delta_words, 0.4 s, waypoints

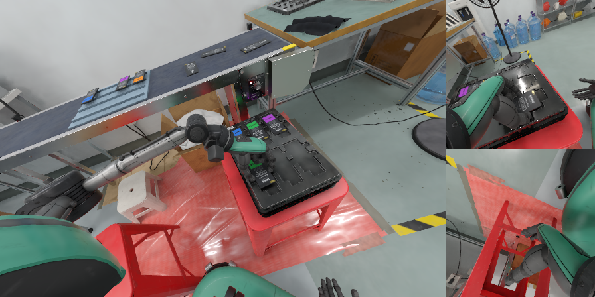R 194 651 -67, 4 -10 99, -11 99 10, 96, tips 15 -12 123, 21 106 124, 4 106 125, -13 107 122, -28 104 102. L 15 396 199, 15 93 -34, -94 3 -33, 26, tips 17 -18 124, 14 -73 125, 6 -45 63, -10 -43 56, -22 -42 51. Base. Head 28 26. Camera 981, -19 78 60, 97 24 0

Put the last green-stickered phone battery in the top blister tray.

R near 1t500500500i500500500r500500500 L tipaway 0 open 2t500501500i500498500m500500500r500500500l501501501 B500500500
